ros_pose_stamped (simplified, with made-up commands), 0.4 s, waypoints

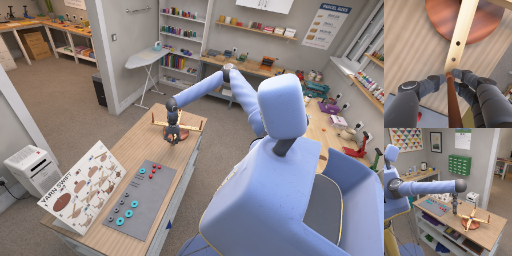R 705 -279 101, 2 -9 -100, -71 -70 6, 7, tips 0 -15 175, 15 16 177, -15 13 177. Base. Camera 89 475 1093, 40 -65 -65, -78 -61 13
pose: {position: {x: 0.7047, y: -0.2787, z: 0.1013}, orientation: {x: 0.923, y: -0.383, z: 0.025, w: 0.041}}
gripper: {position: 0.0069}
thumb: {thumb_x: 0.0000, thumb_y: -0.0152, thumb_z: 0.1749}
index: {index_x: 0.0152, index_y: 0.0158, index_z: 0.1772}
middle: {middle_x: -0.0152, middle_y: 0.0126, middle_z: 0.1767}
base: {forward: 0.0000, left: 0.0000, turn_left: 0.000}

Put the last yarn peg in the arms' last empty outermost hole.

pose: {position: {x: 0.7037, y: -0.2790, z: 0.0958}, orientation: {x: 0.923, y: -0.383, z: 0.025, w: 0.040}}
gripper: {position: 0.0000}
thumb: {thumb_x: 0.0000, thumb_y: 0.0098, thumb_z: 0.1619}
index: {index_x: 0.0152, index_y: -0.0102, index_z: 0.1642}
middle: {middle_x: -0.0152, middle_y: -0.0044, middle_z: 0.1687}
